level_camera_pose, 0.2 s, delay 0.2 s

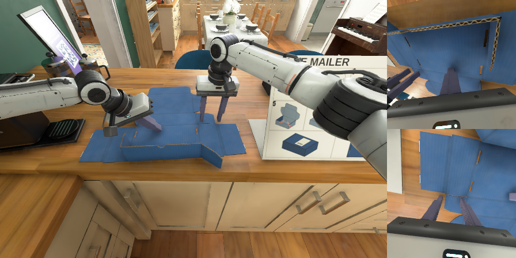R 65 405 468, -6 100 7, -100 -6 -7, 56. L -131 409 415, 37 85 37, -91 41 -4, 0. Base. Head 0 45. Camera 427, 0 71 71, 100 0 0
R516601367494600507400494493056 L467602354537585537409541496000 B500500500 E500500

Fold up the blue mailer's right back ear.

R514604367494600507400494493056 L466607352535587534408539494000
